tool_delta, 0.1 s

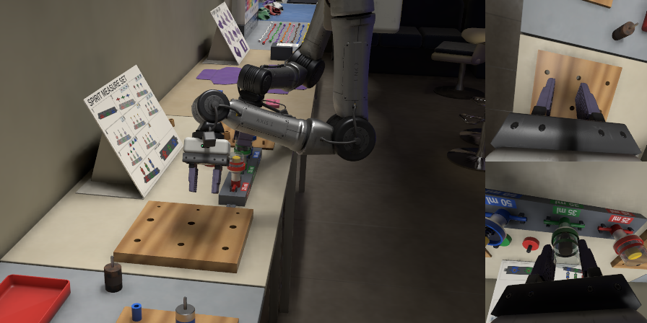R 12 581 1676, -18 98 -4, 20 0 -98, 40. L -71 541 1238, -5 90 -43, -99 0 12, 37. Base. Camera 701, 1 36 93, 100 -2 0

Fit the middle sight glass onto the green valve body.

R501500500500501500516 L500499500 B500500500
